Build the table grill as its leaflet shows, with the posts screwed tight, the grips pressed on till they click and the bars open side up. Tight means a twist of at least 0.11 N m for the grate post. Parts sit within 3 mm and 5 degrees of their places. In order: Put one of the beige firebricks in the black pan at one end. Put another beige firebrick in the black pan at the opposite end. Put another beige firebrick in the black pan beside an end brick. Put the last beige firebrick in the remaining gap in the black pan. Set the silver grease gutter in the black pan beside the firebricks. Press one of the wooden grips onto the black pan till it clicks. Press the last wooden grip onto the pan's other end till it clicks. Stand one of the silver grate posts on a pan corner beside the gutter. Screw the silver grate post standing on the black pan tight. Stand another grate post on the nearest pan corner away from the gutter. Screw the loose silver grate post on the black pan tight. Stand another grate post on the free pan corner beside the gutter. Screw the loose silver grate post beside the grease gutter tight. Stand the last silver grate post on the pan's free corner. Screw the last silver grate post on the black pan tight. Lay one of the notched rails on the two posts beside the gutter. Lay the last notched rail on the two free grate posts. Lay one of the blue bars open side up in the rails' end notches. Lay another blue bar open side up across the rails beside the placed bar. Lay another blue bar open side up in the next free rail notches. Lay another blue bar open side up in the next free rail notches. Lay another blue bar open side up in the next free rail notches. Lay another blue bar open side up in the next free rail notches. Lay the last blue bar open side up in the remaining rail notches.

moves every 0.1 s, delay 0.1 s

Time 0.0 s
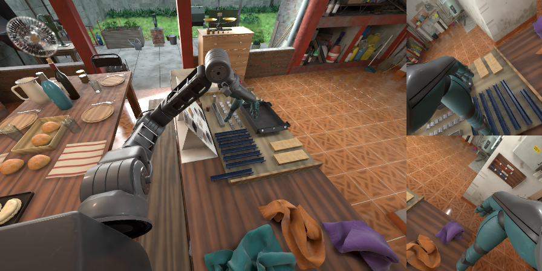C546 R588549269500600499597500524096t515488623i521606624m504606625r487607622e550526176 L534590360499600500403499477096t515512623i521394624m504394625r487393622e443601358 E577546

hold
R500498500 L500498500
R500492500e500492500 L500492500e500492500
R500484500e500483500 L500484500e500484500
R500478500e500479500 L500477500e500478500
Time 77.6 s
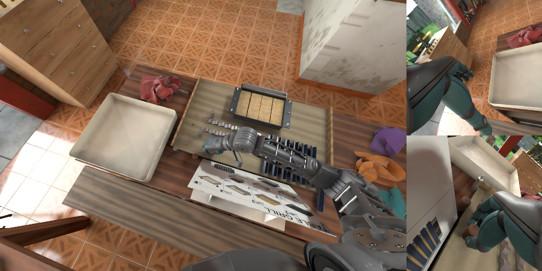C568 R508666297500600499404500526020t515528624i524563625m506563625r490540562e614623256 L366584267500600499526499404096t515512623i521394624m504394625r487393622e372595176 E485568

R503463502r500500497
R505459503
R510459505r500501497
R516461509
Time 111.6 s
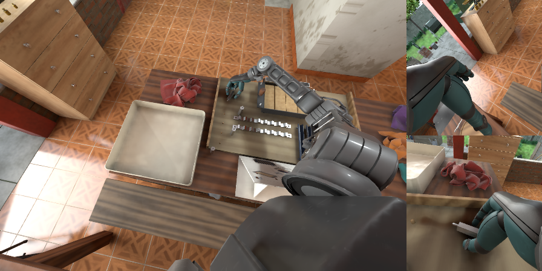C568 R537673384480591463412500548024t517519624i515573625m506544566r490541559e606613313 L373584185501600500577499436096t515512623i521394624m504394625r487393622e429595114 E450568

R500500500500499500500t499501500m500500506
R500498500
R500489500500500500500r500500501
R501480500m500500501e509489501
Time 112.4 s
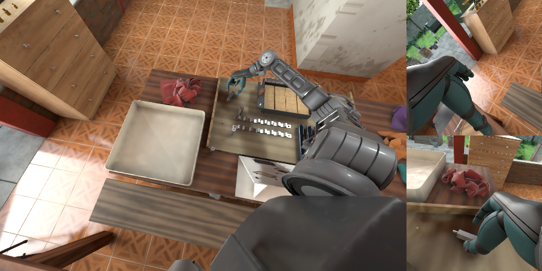C568 R538664384480591463412500547024t515520624i515574625m506543574r490540566e609609314 L373584185501600500577499436096t515512623i521394624m504394625r487393622e429595114 E450568

hold
R500500500
R500499500
R500495499503500498500t500505499i500495499m500500499
R499492498507500496500t500502500i500498500m500501500
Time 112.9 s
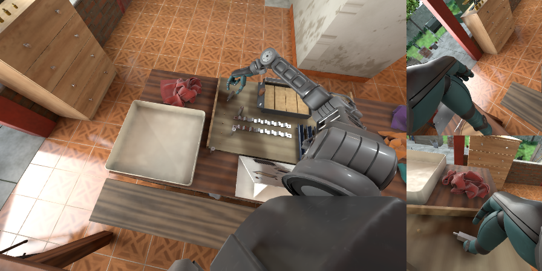C568 R538663384481592464412500547022t515521624i515573625m506543574r490540566e610608314 L373584185501600500577499436096t515512623i521394624m504394625r487393622e429595114 E450568

R498494497511501493500t500506499i500495499m500500499
R497497497514501491500t500499500i500501500m500500501
R498499497515501491500t500505499i500495499m500500499
R498500497516501491500t500497501i500502501m500500501
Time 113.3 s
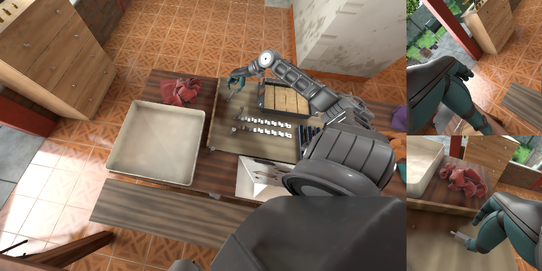C568 R537661383490598481412501548018t515524624i515571625m506543574r490540566e615606311 L373584185501600500577499436096t515512623i521394624m504394625r487393622e429595114 E450568

R498501497516501491500
R497502497516500491500
R497502497516500491500
R498502496515501490500e506497495
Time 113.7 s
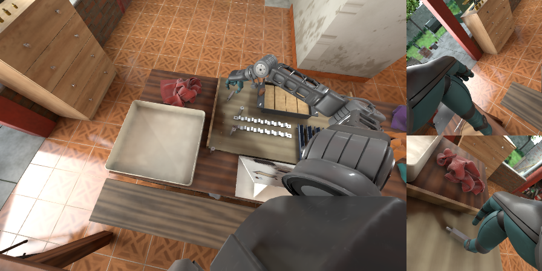C568 R537662383504600505413501549021t515522625i515572626m506543574r490540566e619604307 L373584185501600500577499436096t515512623i521394624m504394625r487393622e429595114 E450568

R498503496515501490500
R497503497516501491500
R497504497516501491500
R498504496516501490500
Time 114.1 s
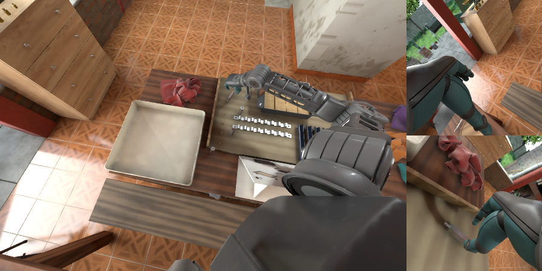C568 R536662382517594528414501551021t515522625i515572626m506543574r490540566e620604304 L373584185501600500577499436096t515512623i521394624m504394625r487393622e429595114 E450568

R498503497516501490500
R498504498516500491500
R498505498516500491500
R499505498515501491500
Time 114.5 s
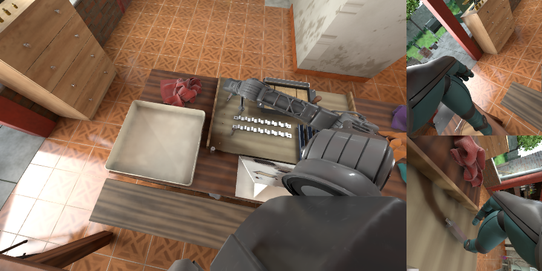C568 R536664382530582549414500552021t515522625i515572626m506543574r490540566e619611300 L373584185501600500577499436096t515512623i521394624m504394625r487393622e429595114 E450568

R498507498511501493500
R498509498507500496500
R500507499503500498500
R500503499501500499500
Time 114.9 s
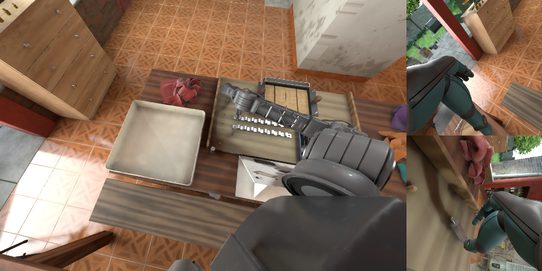C568 R535667381537571560415500552021t515522625i515572626m506543574r490540566e615618295 L373584185501600500577499436096t515512623i521394624m504394625r487393622e429595114 E450568

hold
hold
R500507500
R501515499
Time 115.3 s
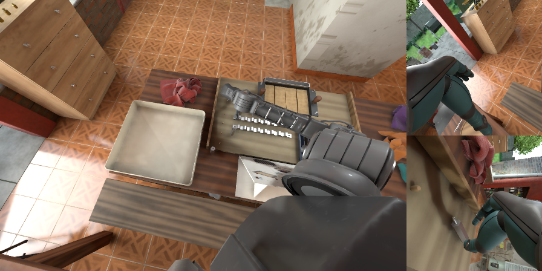C568 R535667381537571560415500552021t515522625i515572626m506543574r490540566e615618295 L373584185501600500577499436096t515512623i521394624m504394625r487393622e429595114 E450568

R501517499
R500515499
R500509500
hold
